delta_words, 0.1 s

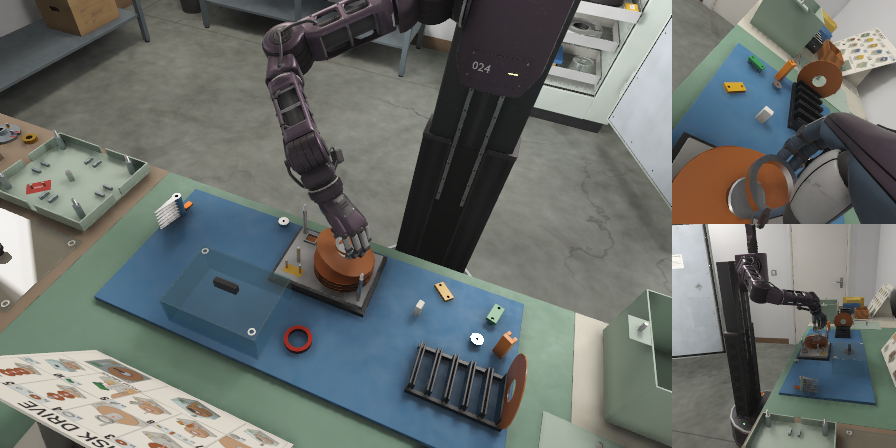R 58 659 545, 0 100 0, 78 0 -63, 46, tips 13 10 105, 18 69 105, 3 68 105, -10 62 102, -23 64 92. Base. Camera 799, 4 74 67, 100 -5 0

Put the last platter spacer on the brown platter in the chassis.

R left 4 down 15 away 8 ccw 2 close 15t501513498i500492499m500495499r500500500l500500500 B500500500
